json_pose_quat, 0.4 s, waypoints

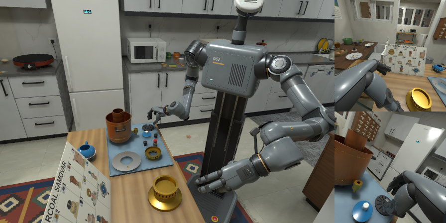R 214 -392 109, 8 -38 -92, -25 -90 35, 32, tips 17 23 124, 26 70 125, 6 71 125, -13 40 67. L 653 161 297, -22 -60 -77, -94 35 0, 96, tips 17 13 122, 29 -106 123, 6 -107 125, -13 -41 67. Base. Camera 1148 270 781, -76 -45 -47, -53 85 5
{"right": {"position": [0.214, -0.392, 0.109], "rotation": [0.186, 0.974, -0.117, 0.061], "gripper": 0.032, "thumb": [0.017, 0.023, 0.124], "index": [0.026, 0.070, 0.125], "middle": [0.006, 0.071, 0.125], "ring": [-0.013, 0.040, 0.067]}, "left": {"position": [0.653, 0.161, 0.297], "rotation": [0.280, 0.538, -0.771, 0.194], "gripper": 0.096, "thumb": [0.017, 0.013, 0.122], "index": [0.029, -0.106, 0.123], "middle": [0.006, -0.107, 0.125], "ring": [-0.013, -0.041, 0.067]}, "base": [0.000, 0.000, 0.000]}

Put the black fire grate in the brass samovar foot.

{"right": {"position": [0.199, -0.416, 0.095], "rotation": [0.169, 0.916, -0.343, 0.120], "thumb": [0.016, 0.022, 0.124], "index": [0.026, 0.071, 0.125], "middle": [0.006, 0.072, 0.125], "ring": [-0.013, 0.041, 0.066]}, "left": {"index": [0.029, -0.106, 0.124], "ring": [-0.013, -0.040, 0.068]}}
